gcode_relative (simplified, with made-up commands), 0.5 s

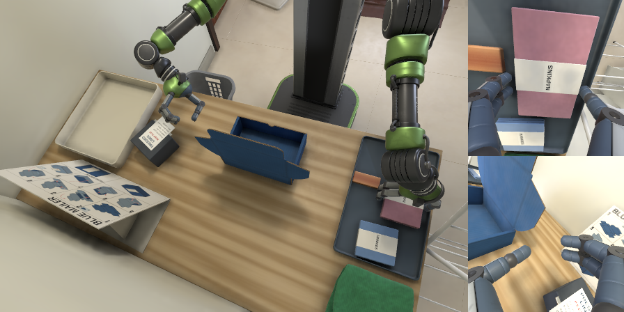R 588 -221 171, 76 58 -31, 64 -55 54, 42, tips 0 -30 129, 12 28 130, -12 29 130. L 538 437 26, 0 0 -100, -7 100 0, 106, tips 0 62 146, 12 -61 147, -12 -61 146. Base. Camera 856 230 884, -28 -33 -90, -43 88 -19

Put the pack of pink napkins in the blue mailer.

T1 G91 G1 X0.0 Y0.0 Z0.0 A0.0 B0.0 C0.0 S41.9
T2 G91 G1 X-0.2 Y0.1 Z-1.8 A0.0 B0.0 C0.0 S96.0
T2 M100 (thumb) 0.0 -5.0 -0.5
T2 M100 (index) 0.0 4.5 -0.9
T2 M100 (middle) 0.0 5.6 0.2
